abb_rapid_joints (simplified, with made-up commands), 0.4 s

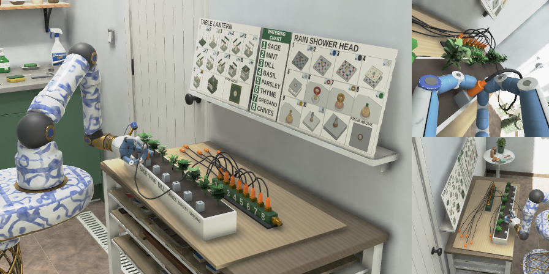R joints -38 52 5 121 104 -90 69, 443 24 976, 46 -88 -9, -85 -46 26, 7, tips 0 -15 134, 8 8 131, -4 7 131. Torso joints 575. Base. Camera -330 -1586 1623, 50 81 -31, 85 -53 0
MoveAbsJ [-37.7,51.6,5.2,121.2,103.7,-90.2,68.8], v10, fine, tool0;
g_MoveTo 7.1;
Set_thumb [0.0,-15.0,133.9];
Set_index [8.0,8.2,131.0];
Set_middle [-4.2,6.9,130.7];
Set_torso [575.2];
Set_base [0.0,0.0,0.0];

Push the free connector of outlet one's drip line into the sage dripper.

MoveAbsJ [-37.8,52.9,5.0,120.7,103.6,-90.1,69.2], v20, fine, tool0;
g_MoveTo 0.0;
Set_thumb [0.0,4.8,119.0];
Set_index [-10.1,-6.4,113.5];
Set_middle [11.2,-5.9,113.7];
